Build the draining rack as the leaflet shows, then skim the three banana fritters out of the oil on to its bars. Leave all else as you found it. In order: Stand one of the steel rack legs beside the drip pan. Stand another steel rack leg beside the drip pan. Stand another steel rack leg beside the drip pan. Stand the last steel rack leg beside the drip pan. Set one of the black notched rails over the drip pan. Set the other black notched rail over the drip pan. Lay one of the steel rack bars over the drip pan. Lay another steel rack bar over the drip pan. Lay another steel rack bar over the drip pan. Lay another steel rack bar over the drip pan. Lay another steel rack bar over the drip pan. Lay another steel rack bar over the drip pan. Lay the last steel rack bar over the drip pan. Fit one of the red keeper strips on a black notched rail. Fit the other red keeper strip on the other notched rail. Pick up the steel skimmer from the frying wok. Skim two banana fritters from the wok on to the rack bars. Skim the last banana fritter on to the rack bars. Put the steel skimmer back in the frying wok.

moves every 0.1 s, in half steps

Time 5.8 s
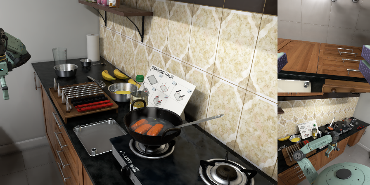C523 R358617511500600500444500583120e343596591

hold
B504497497
B513489490
B525479481
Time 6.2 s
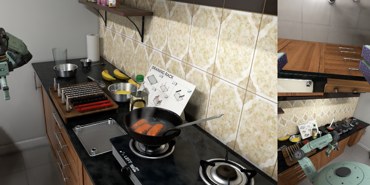C523 R361617509501600500445500584120e346596590

B535470474
B541466470
B542465469
B537469472
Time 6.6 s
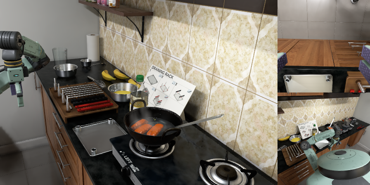C523 R383617495500600500452500588120e372596578

B527477479
B513489490
hold
hold
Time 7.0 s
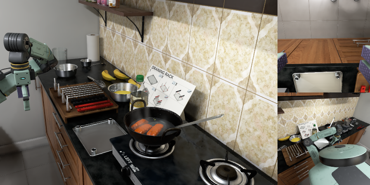C523 R389617491500600500455500589120e385596571

hold
hold
hold
hold
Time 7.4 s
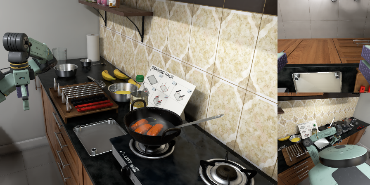C523 R388617491500600500455500589120e384596572

R506506528502500495460
R513514561505500491460e477514550
R522522601508498486460e442506587
R527524623509498484460e409496607
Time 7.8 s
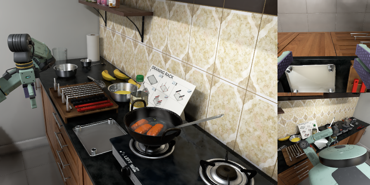C523 R392621505507600504454500589102e379598581

R529526635510498481460e395504610
R528528637512500480460e387510600
R529530639512500480460e372508591
R527526635512498480461e366506576
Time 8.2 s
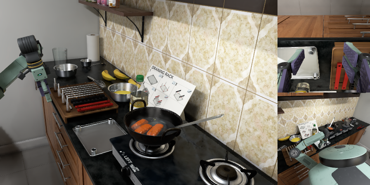C523 R398626534521597511454500589065e355599603

R528526631512498480500e381522564
R527524618510498481500e390520547
R521520593508500486500e415518531
R513512566507500491500e443516520
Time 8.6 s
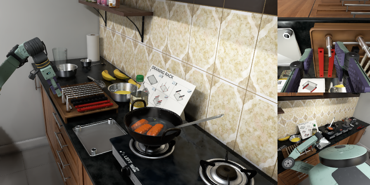C523 R402631556531594516453500588040e332603613

R508506531504500494500
hold
hold
hold
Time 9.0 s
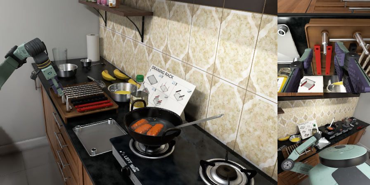C523 R403631558533593518453500588040e330605614

R509522505500500500490
R518548512
R526572518
R529582519
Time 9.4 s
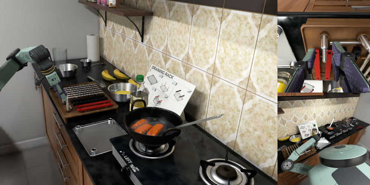C523 R407642561533593518453500588030e330609616

R526572516
R517550511
R509526505
R503508501
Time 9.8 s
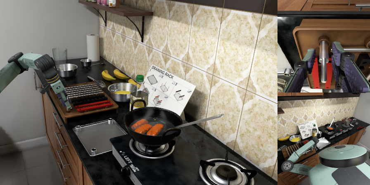C523 R410651563533593518453500588030e331615618

hold
R500498500500500500478
R500500500
hold
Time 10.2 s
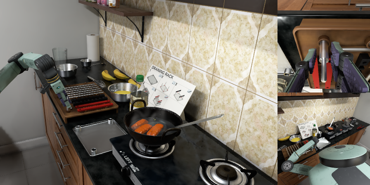C523 R410651563533593518453500588023e331615618

hold
hold
hold
hold
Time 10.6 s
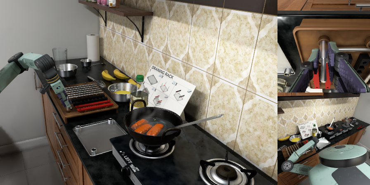C523 R410651563533593518453500588015e331615618

hold
hold
hold
R500472500
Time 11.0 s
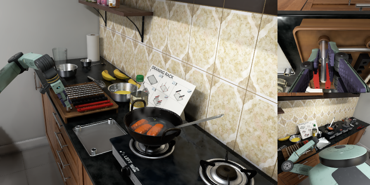C523 R410651563533593518453500588014e331615618

R504442499500502500500
R522420485500508500500
R548422468500514500500
R582448446500518500500
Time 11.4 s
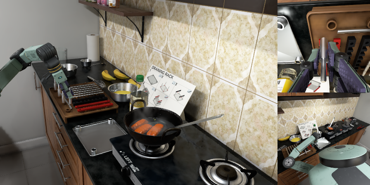C523 R417636559534593515459500591014e336608614

R604482431502518499500
R616500423502518499500
R619500419501520497500
R621500418499520496500
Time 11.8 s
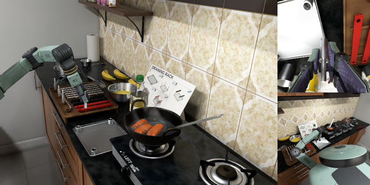C523 R440635543535593511472499596014e358603603

R619500421499518496500
R619502421499518498500
R619502419501518497500
R621502418500518496500
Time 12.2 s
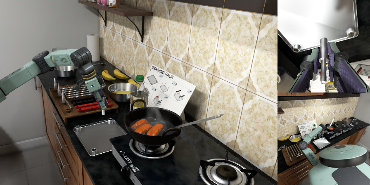C523 R464635527536593506484499599014e378603586

R621502418500520496500
R616512423499518496500
R609526427499516496500
R584552446500512496500
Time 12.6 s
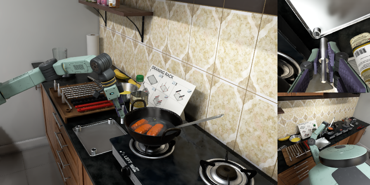C523 R487638512536593501496500600014e393606564

R560574461501510497500
R533578481501506497500
R514564492
R503534501
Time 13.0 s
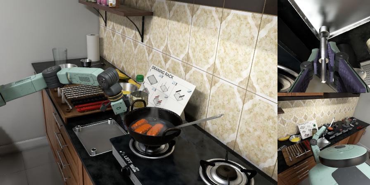C523 R493651508537593500500500600014e398614558

R501514502
hold
hold
hold
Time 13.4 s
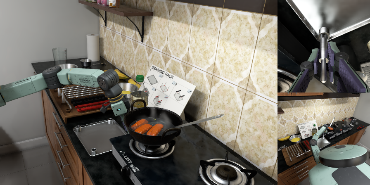C523 R493652508537593500500500600014e398614559

R498504501
R498508501
R498512501
R500512500
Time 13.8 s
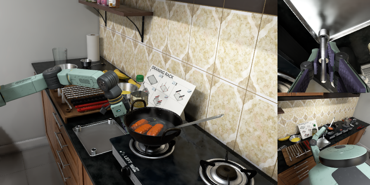C523 R492654508537593500500500600014e398615560

R500510500
R500506500
R500506500
R500508500
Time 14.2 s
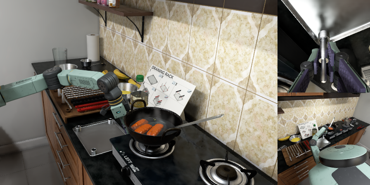C523 R493656508537593500500500600014e398616560

R500510500
R500510500
R500510500
R500512500
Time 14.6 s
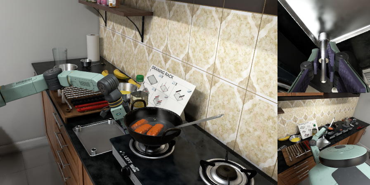C523 R493658508537593500500500600014e398617561

R500512500
R500510500
R500510500e501512504
R500508500
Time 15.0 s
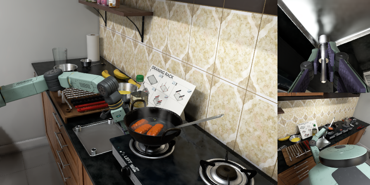C523 R493660508538593500500500600014e398618561

hold
hold
R500502500500500500517
hold
